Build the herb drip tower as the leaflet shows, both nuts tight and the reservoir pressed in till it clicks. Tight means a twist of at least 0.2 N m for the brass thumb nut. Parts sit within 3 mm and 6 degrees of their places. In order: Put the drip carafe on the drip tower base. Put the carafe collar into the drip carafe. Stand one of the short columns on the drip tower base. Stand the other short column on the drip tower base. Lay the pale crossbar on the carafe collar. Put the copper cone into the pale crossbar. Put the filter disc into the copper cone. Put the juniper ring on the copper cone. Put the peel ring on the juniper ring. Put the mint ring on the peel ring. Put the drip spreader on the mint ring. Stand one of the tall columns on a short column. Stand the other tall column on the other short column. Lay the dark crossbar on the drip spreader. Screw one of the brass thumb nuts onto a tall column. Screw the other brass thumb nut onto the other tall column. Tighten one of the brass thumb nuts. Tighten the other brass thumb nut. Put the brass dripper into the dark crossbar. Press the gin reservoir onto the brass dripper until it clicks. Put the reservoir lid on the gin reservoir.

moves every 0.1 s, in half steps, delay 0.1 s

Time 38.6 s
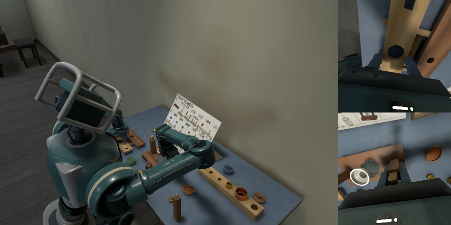C531 R497715468514598510560500420025e526641399 L417735531500600500580500561057e347654524

hold
hold
hold
R500502500500500500514
R500500500
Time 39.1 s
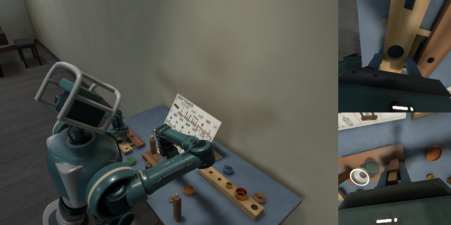C531 R497715468514598510560500420025e526641399 L417735531500600500580499560057e347654524

hold
hold
hold
hold
hold
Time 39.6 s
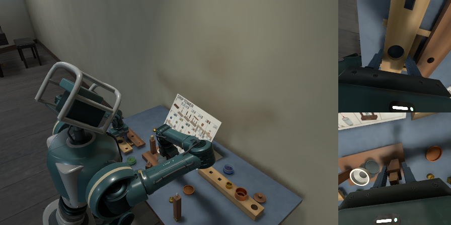C531 R497715468514598510560500420039e526641399 L417735531500600500580499561057e347654524

R500474500 L504478496
R501448501 L512456489
R500424500 L532436473
R504416499 L550430457
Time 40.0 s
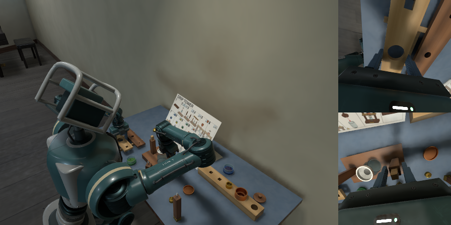C531 R497708468514598510560500420039e526639399 L419729529501600500579499561057e346654523

R520418490501504499500 L565430447
R545432478503506497500 L568436441
R573462464503508497500 L571440438
R593492454503510494535 L574442438
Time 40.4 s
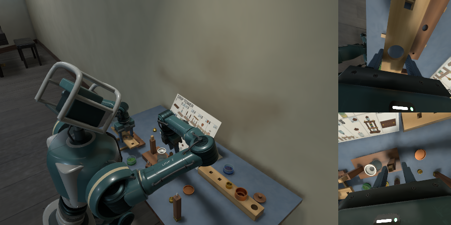C531 R506692464516598512557500418039e528631389 L434713516500600501580499561057e361646530

R602512445503510494500 L574446438
R602520445503508494500e519514420 L574446438
R602522445502508496500e515514424 L572446437
R602522448502508496500 L574446438
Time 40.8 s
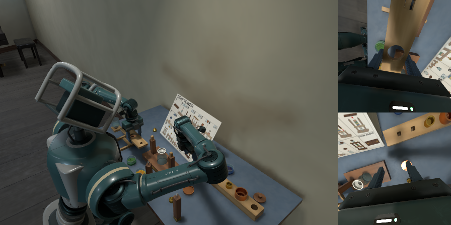C531 R524694454520597513553500415064e531633376 L447703504500600501580500561057e376639533

R600524447503508494500 L574446438
R600526447503508494500 L575448437
R602524448503508494500 L577452436
R600524447502508496500 L578462434e596462466
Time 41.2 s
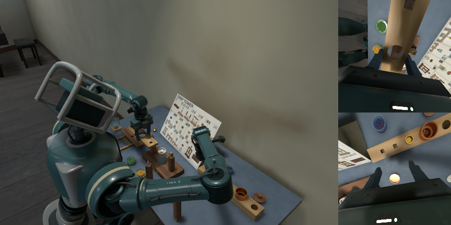C531 R548700441524596513547500412074e533639359 L464691489500600500580500561057e402627529

R600526447503508494500 L577488436
R600528447502508493500 L571512441
R597534449502508493500e497516470 L547534460
R590538453503508494500e498514480 L521542481
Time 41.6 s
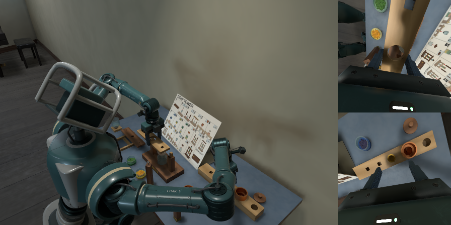C531 R569706430529595513542500409074e532644351 L478692477500600500580500560057e419625522

R567540464502508496500 L504530496
R542536478502506496500
R519522491
hold
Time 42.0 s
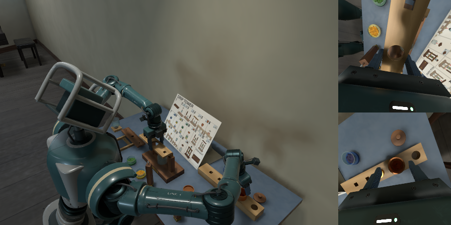C531 R578713424531594513538500407074e532646349 L479695477500600500580500561057e421627522

hold
hold
hold
L515502513
L531506526
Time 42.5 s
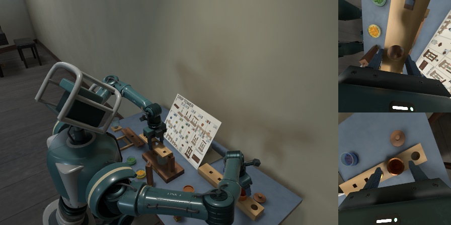C531 R579713424532594513538500407074e532647349 L479695477501600500580499560057e421627522

L540508532
L534508529
L520508517
L508508506
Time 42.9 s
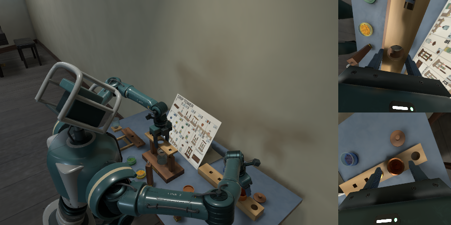C531 R579713424532594513538500407074e532647349 L486697483500600500580500560057e423629522

L501510501
L500512500
L499512499
L499510499
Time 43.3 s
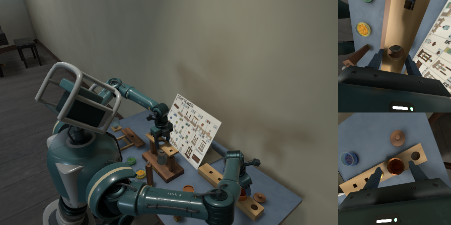C531 R579713424532594513538500407074e532647349 L486700483500600500580500560057e424631522

L500506500
hold
hold
hold
R500524500500500500497 L500508500
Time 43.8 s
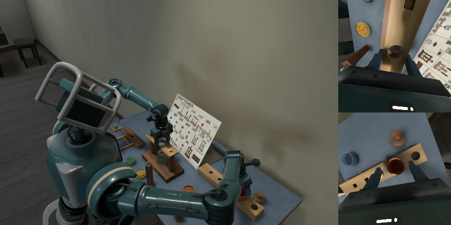C531 R579713424532594513538500407074e532647349 L486701483500600500580499560057e424631522

R500546500500500500497 L500518500e504502499
R500556500 L500526500
R500548500 L500524500
R500530500 L499516499
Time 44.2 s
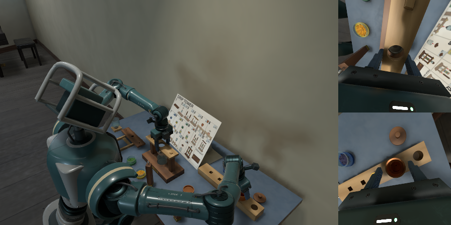C531 R579722425531594513538500407071e533650351 L486705483500600500580500560057e425633522

hold
R500500500
R500500500500500500460
R500500500500500500460
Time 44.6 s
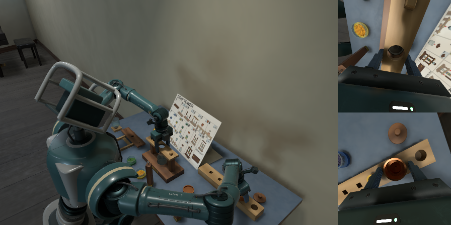C531 R579724425532594513538500407071e533651351 L486705483500600500580499560057e425633522

R500500500500500500460
R500500500500500500460
R500500500500500500490
R500500500500500500490
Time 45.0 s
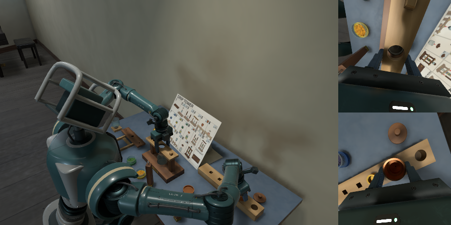C531 R579724424532594513538500407055e533651351 L486705483500600500580500560057e425633522

R500500500500500500490
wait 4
L500502500500500500513
L500500500
hold
hold
hold
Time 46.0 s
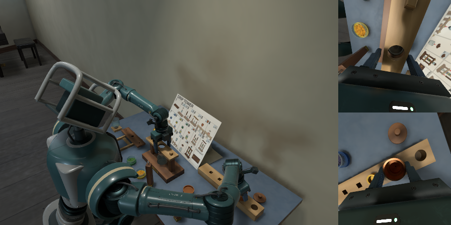C531 R579724424532594513538500407055e533651351 L486705483500600500580500560070e425633522

hold
hold
R500478500 L500480500
R499456501 L497460506
R493436507 L486444526
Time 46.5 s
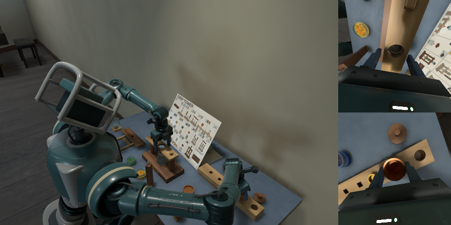C531 R579720424532594513538500407055e533649350 L486701483501600500580499560070e424631522

R480430513 L475442550
R455432530 L464452570
R431438543 L458466581
R417448554 L453480588e427500523
